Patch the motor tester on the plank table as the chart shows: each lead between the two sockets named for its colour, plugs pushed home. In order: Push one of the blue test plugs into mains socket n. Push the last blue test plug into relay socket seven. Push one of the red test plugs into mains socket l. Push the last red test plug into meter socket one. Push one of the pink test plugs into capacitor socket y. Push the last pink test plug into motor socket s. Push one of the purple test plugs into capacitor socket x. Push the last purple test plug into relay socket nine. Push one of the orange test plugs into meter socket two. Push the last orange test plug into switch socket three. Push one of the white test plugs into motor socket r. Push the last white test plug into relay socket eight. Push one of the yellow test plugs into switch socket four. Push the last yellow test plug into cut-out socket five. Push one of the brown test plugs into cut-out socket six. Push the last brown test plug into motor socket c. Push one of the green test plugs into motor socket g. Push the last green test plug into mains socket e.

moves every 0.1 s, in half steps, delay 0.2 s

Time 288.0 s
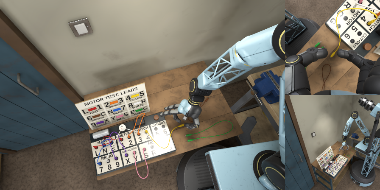C565 R546747320481591464418505557023t500476658i530624657m500522660r470625657e588575320

R504522530523526472500e438506458
R502522527523524477500e437508456
R500520528523524479500e433512454
R500520528523524479500e429516452
R499522526524524481500e423522448
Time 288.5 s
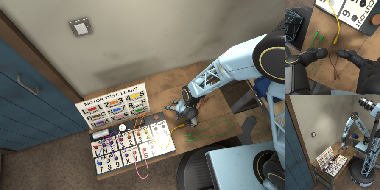C565 R549753328499599484438512578023t500476658i530624657m500522660r470625657e575575310

R499522526524524481500e418526444
R500522528526524482500e416532438
R500524528527524484500e413540433
R501520525524522486500e419540434
R498514520522518489500e432536441
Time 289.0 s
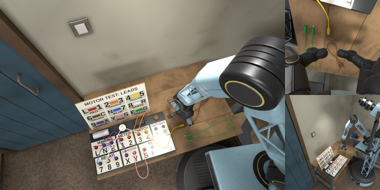C565 R550758336515599503460504591023t500476658i530624657m500522660r470625657e556581298

R498510513515510493500
hold
hold
hold
R501502497502500499500
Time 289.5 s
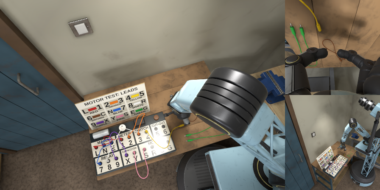C565 R551762341524596514472493596023t500476658i530624657m500522660r470625657e542588288

R503514489
R506528475500502500500
R513548455500506500500
R516560441500506500500
R513552448500504500500
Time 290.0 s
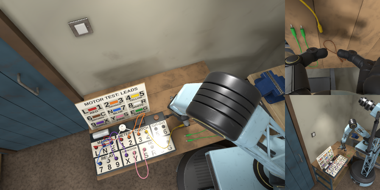C565 R551765338525596515473492596023t500476658i530624657m500522660r470625657e539590286

R509536464500504500500
R504516484
R501504495
hold
hold
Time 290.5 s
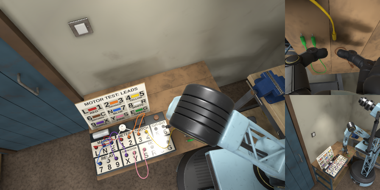C565 R554776327526596514477492597023t500476658i530624657m500522660r470625657e531599285

R493506500496500509500
R486510499492498519500
R485510502492498521500
R483510499492498521500
R481512500492496521500
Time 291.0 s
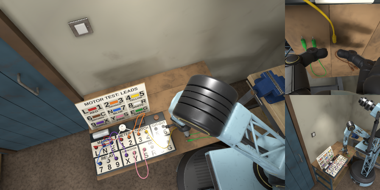C565 R552777327519597512477493597023t500476658i530624657m500522660r470625657e535597292

R484514500492498521500
R484514500491498520500
R483514499491498520500
R486516499493498520500
R490526499495500515500e531528568
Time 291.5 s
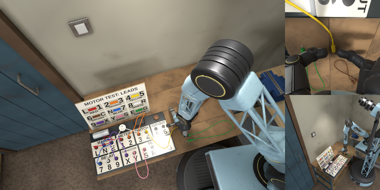C565 R547781326501600505475495597023t500476658i530624657m500522660r470625657e548596315

R495530499495500508500t500502500m500497500e509532546
R497522499t500505500m500495500
R503508501499500503500m500495500
Rt500504500m500495500
R500500500t500503500m500495500
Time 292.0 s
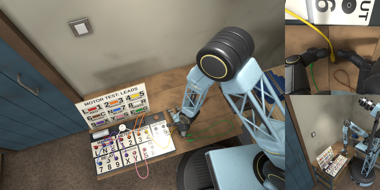C565 R544787326491600501475497597019t500477658i530624657m500520660r470625657e554602329

Rt500503500m500495500
Rt500504500m500495500
Rt500504500m500495500
Rt500504500m500495500
Rt500504500m500495500
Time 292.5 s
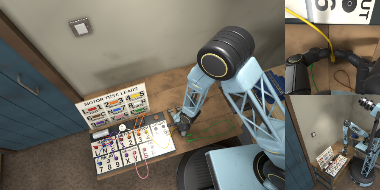C565 R544787326490600501475496597007t500482658i530624657m500513660r470625657e555603330

Rt500505500
hold
R500498500t500505499m500499499
R500492500t500503498i500499501m500494497r500499501
R500482500t500505496i500496504m500489494r500493506
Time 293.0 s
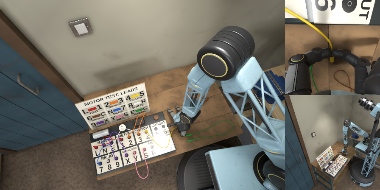C565 R544787326490600501475496597000t500487659i530624657m500508661r470625657e555603330

R502466499t500506495i500493506m500487492
R502452499i500492506r500493506
R500438500i500492506r500492506
R500438500i500492506r500492506
R500454500i500492505m500487493r500492506
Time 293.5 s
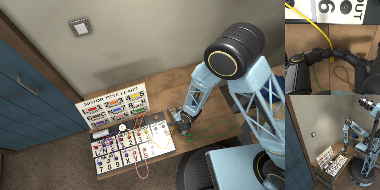C565 R544780326490600501475496597000t500488658i530618662m500508661r470619662e559596326

R501472502t500508495i500492505m500485491r500492505
Ri500492505r500492505
Ri500492505r500493504
R500500500i500492505r500493504
Ri500491504
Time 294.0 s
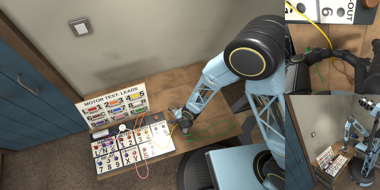C565 R545770326490600501475496597000t500488658i530607670m500508661r470607671e566586320

Ri500493504r500495502
Ri500495502
Rr500497501
R499498498m500486491r500496502
R487488494497496507500t500507496m500488493
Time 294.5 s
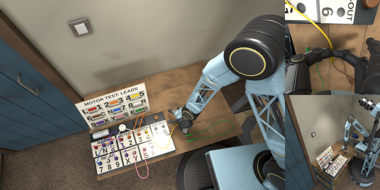C565 R544770326490600501475496597000t500488658i530595676m500508661r470598675e566586320

R474478488495492515500t500506496m500489493
R467468485493488520500r500499500
R463462480496486524500
R462462479494486525500t500507496m500488493e580492541
R461462477492488526500m500487492e578500544
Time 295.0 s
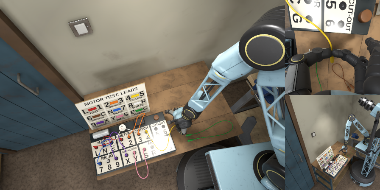C565 R538764323480598497469496595000t500487659i530595676m500508661r470594677e575584325

R451462476493484532500m500488493e579510553
R441464472493482539500e572522562
R437466465492480542500e563536567
R425476461494478548500e535554574
R412488455495476559500e488574573
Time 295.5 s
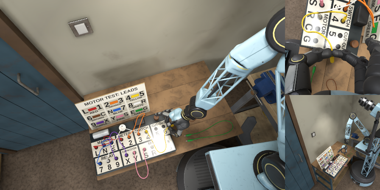C565 R524754316454588488457490590000t500487659i530595676m500508661r470594676e593584335

R416506462496478556500e461590570
R438522474496484544500e464600573
R467534496497492530500
R491542517499498514500
R503538521
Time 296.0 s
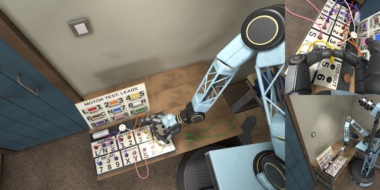C565 R504754308425562476450471581000t500487659i530595676m500508661r470594676e590602352

R504526514
R503514510
R502506503500500500500
hold
R500500500
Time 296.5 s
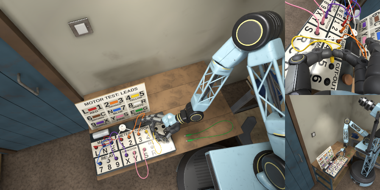C565 R504762312423559476451469581000t500487659i530595676m500508661r470594676e590614360

hold
R501504502
R504508502
R506514506
R504522507
R501524506
R499520505
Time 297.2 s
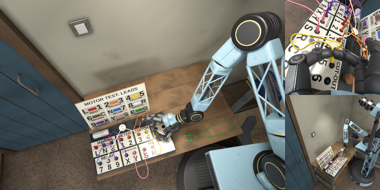C565 R505764312423559476451469581000t500487659i530595676m500508661r470594676e591616362

R498512508
R503504512
R508500516
R511500522
R511500526
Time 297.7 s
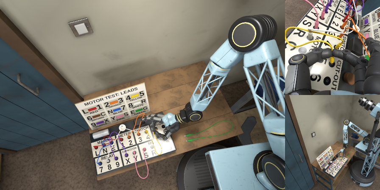C565 R505767314423558475450469581000t500487659i530595676m500508661r470594676e591621364

R509504527
R506510522
R504514514
R501512506
R502510503
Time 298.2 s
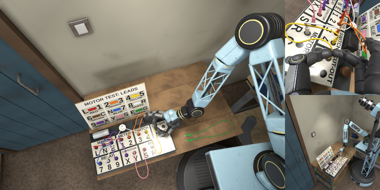C565 R507767319423558475451469581000t500487659i530595676m500508661r470594676e596620365

hold
hold
hold
R499508503
R500512500
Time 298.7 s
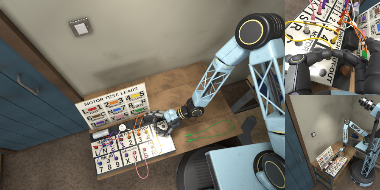C565 R507768320423558475451469581000t500487659i530595676m500508661r470594676e597621366

R500518500
R500522500
R499526498
R498528497
R500528496t500504498m500489497r500501500
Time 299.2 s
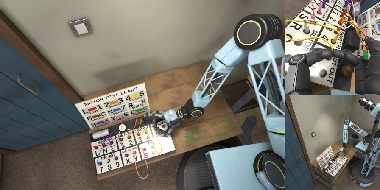C565 R507769320422558475451469581000t500488658i530595676m500509660r470594676e596622366

R500526496t500502499i500505498m500491499r500505498
R500526496i500510496r500509495
Ri500511494r500511494
Ri500509495r500510495
Ri500506496r500507496
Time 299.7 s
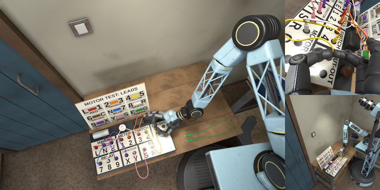C565 R507769319422558476451468581000t500489656i530599674m500511657r470598675e594623366

Ri500505497r500504498
R501522495t500498500i500506496m500495501r500505496
R501520495t500492501i500512492m500504503r500511492
R501514495t500488501i500513490m500510503r500514489
R500508496t500487502i500512491m500510504e497508502
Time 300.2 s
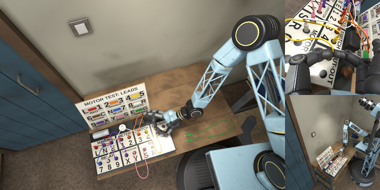C565 R506770319423559476451468581000t500489657i530610668m500511657r470610668e594623366

R498498497t500489502m500510503r500507494e497500499
R502486499t500495501e504488495
R519476505t500499500m500501500e523476496
R537468508e541468494
R562460510m500498500e560456492
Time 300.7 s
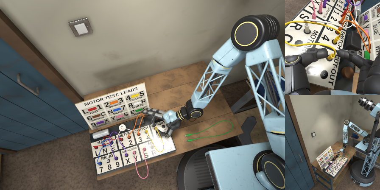C565 R507769319423559476451469581024t500476658i530625657m500523660r470624657e594622366

R580454508e574446484
R591452515504498495500e578430470
R593452523507498489500
R586456535511498484500
R577462543515498479500
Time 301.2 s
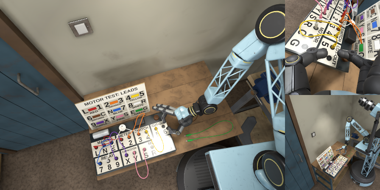C565 R524758322424560476450468581023t500476658i530625657m500522660r470624657e610608361

R573464547517498474500e537408417
R572464555519498470500e531414412
R571466560523496468500e516418406
R566468560523496468500e495426405
R566468560523498468500
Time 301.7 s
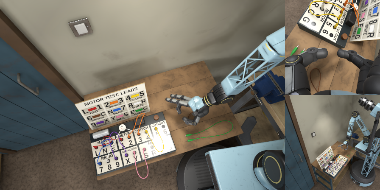C565 R547748333438577485443468576022t500476658i530625657m500522660r470624657e623583340

R565468559521498469500
R558476554519496470500
R548488548517496474500
R545494543515498475500
R547498544515498475500
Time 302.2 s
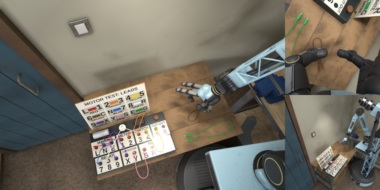C565 R565740349462593500432472568022t500476658i530625657m500522660r470624657e617567317

R548508546515498475500
R553522550517498474500
R553542550518496471500
R552564548518496471500
R545584543515498475500
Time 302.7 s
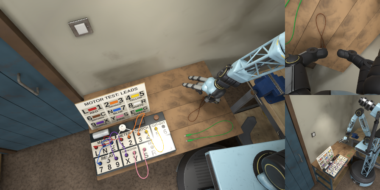C565 R580741361483598512425479563022t500476658i530625657m500522660r470624657e605566311

R540596536513498478500e470572602
R535600531510498482500e477582605
R527600526510498485500
R521584520509498488500
R514558512507498491500
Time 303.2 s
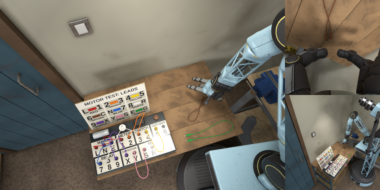C565 R592763372504597523420489559022t500476658i530625657m500522660r470624657e595582334

R506532506
hold
hold
hold
hold
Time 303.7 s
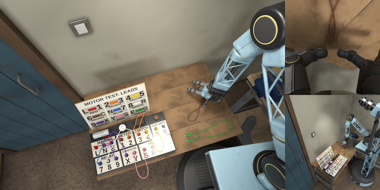C565 R596777375510596527419492558022t500476658i530625657m500522660r470624657e594595347

R498512492500496500500
R495528484500488500500
R492546475499480498500
R490558468500478500500e528560555
R492556475501484502500e531562556
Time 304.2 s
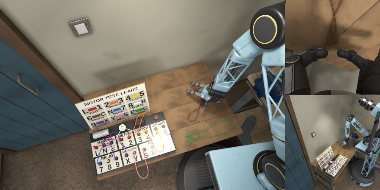C565 R595780373509596527417492555022t500476658i530625657m500522660r470624657e595597350

R497546488501492502500t500501500m500498500e520552542
R498530497500496500500t500504500m500495500e510534524
R499516498e504518511
Rm500497501e502512508
Rt500502502m500497502
